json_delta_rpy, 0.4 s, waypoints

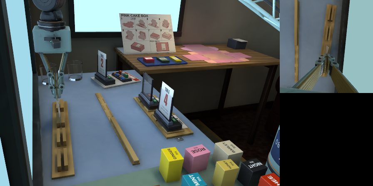R 1021 -109 1006, 0 0 -100, 97 25 0, 0. Base. Camera 771 754 1402, -7 -91 -41, -100 5 7

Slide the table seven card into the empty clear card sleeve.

{"arm": {"position": {"x": -0.9, "y": -0.6, "z": 17.0}, "rotation": {"roll": 0.0, "pitch": -0.1, "yaw": 0.0}}, "base": {"forward": 0.0, "left": -0.1, "turn_left": 0.0}}
